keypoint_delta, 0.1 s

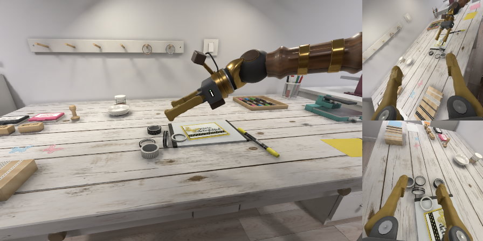R -16 132 398, -85 52 11, 14 1 99, 66. L -313 -45 186, 55 29 78, 75 24 -62, 100. Camera 250, 0 38 92, 100 0 0

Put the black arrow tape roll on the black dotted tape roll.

R490528513511507483496505485 L500500500501500499501500500
